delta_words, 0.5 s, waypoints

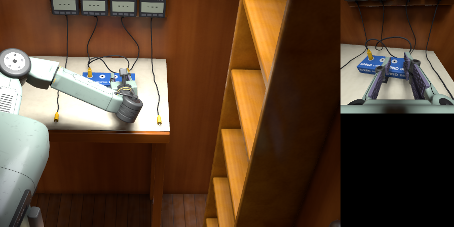R -115 1128 1416, -19 25 95, 98 0 20, 32. Camera 1206, 4 67 74, 100 -6 0

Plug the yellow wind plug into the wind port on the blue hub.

R left 72 up 14 near 56 tipnear 32 cw 2 tipright 6
